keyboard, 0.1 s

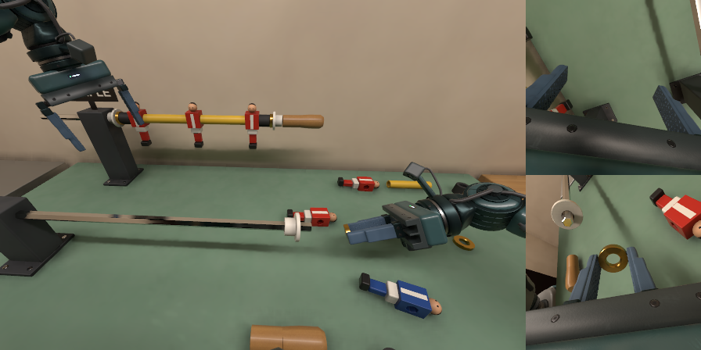R 169 298 257, -93 37 6, 25 48 84, 34. L -319 155 404, 22 98 4, -63 17 -76, 110. Base. Head 4 33. Camera 374, 0 55 84, 100 0 0

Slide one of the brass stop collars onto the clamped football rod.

R> a5 r4 s8 j4 x12
